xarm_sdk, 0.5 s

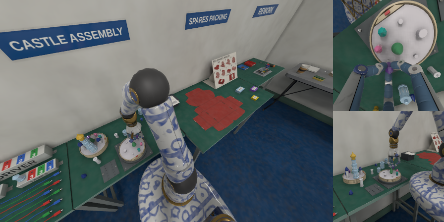R 426 53 82, 0 0 -100, 86 50 0, 11, tips 0 -11 144, 12 7 144, -13 8 145. Base. Camera 6 106 739, 56 -39 -73, -57 -82 0
arm.set_servo_cartesian([426.3, 52.6, 81.7, 179.9, -0.2, 120.1])
arm.set_gripper_position(63)
arm.move_thumb(0.0, -11.2, 143.8)
arm.move_index(12.2, 6.6, 144.4)
arm.move_middle(-12.7, 7.5, 145.1)
base.move(0.0, 0.0, 0.0)

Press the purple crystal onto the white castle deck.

arm.set_servo_cartesian([425.0, 51.9, 61.5, 179.9, -0.2, 120.2])
arm.set_gripper_position(239)
arm.move_thumb(0.0, 19.8, 120.8)
arm.move_index(-28.6, -13.8, 103.4)
arm.move_middle(28.4, -16.4, 101.1)
base.move(-0.1, 0.0, 0.0)
